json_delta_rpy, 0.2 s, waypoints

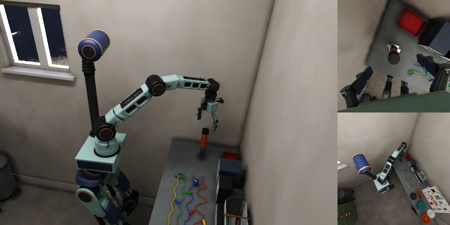R 592 278 260, -1 -1 -100, 62 -78 0, 138. Base. Camera 473 -1111 1186, -8 85 -52, 99 11 4

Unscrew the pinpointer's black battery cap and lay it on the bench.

{"arm": {"position": {"x": 0.1, "y": -0.1, "z": 0.1}, "rotation": {"roll": 0.1, "pitch": -0.1, "yaw": 0.0}}, "base": {"forward": -1.1, "left": -0.7, "turn_left": 0.0}}
